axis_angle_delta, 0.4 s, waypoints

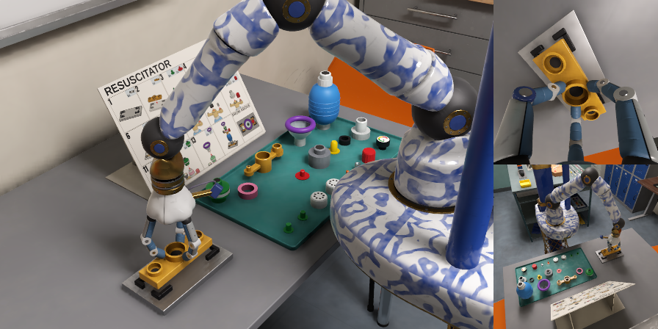R 425 329 72, 0 1 -100, -49 87 1, 39, tips 0 -25 145, 24 14 146, -25 15 146. Base. Camera -248 896 833, 54 -64 -55, -78 -63 -3

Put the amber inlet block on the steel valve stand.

position: 0.4 -0.4 -1.2; rotation: 0.65 -0.22 -0.73 1.0; gripper: 2.4; thumb: 0.0 2.7 -1.4; index: -3.8 -1.9 -2.6; middle: 3.7 -2.1 -2.6
base: 0.0 0.0 0.0
